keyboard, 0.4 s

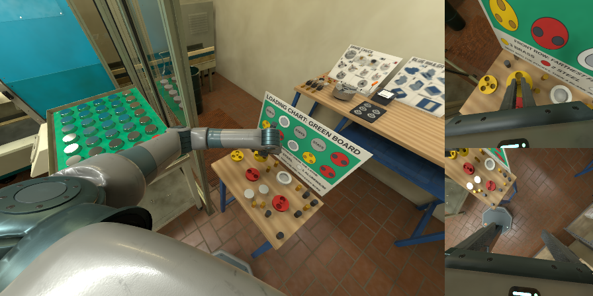R 442 279 22, 0 100 0, 91 0 -42, 128. L 207 643 507, 13 88 46, 96 -1 -27, 13. Base. Head 25 50. Camera 763, 0 77 64, 100 0 0

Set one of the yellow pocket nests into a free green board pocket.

R> a1 L> a84 r8 s23 q4 x13
